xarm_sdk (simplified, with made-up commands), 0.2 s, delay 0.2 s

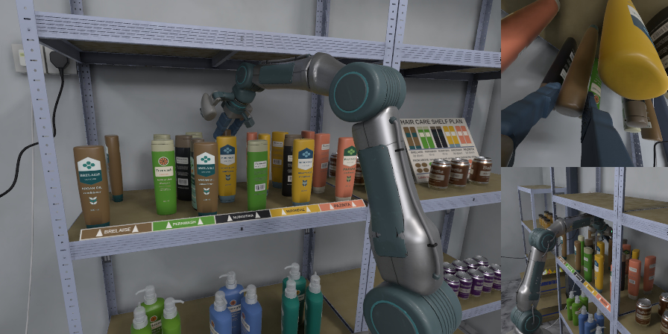R 660 235 1226, 60 30 -74, -44 90 1, 39. Base. Camera -295 408 1333, 93 -28 -22, -29 -96 1
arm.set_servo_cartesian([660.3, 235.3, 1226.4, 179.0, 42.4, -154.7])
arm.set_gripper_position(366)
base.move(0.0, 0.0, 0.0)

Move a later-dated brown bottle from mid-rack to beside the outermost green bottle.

arm.set_servo_cartesian([635.9, 187.5, 1227.0, 179.4, 42.4, -159.8])
arm.set_gripper_position(274)
base.move(0.0, -0.2, 0.0)
